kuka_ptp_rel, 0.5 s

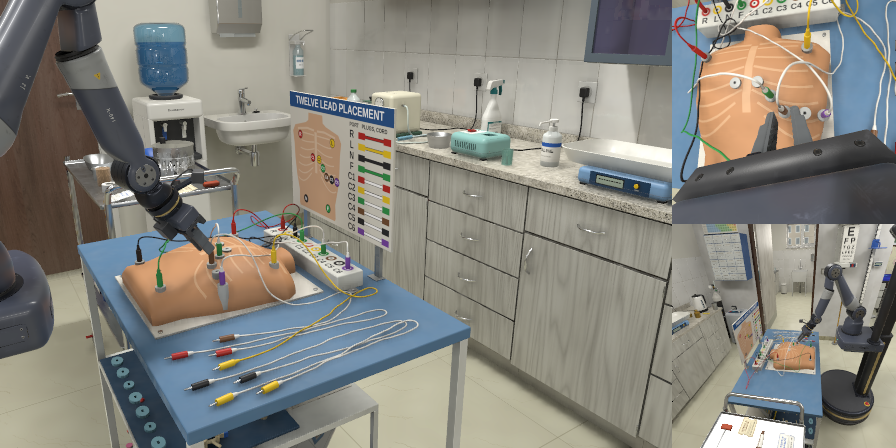R joints -14 42 119 1 -16 -1, 483 106 134, 57 14 -81, 24 -97 1, 21. Torso joints 577. Base. Camera 110 -986 563, 51 80 -32, 84 -54 -1

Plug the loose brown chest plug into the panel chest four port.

PTP_REL {A1 6.21, A2 -10.15, A3 -8.67, A4 -3.01, A5 36.64, A6 1.55}
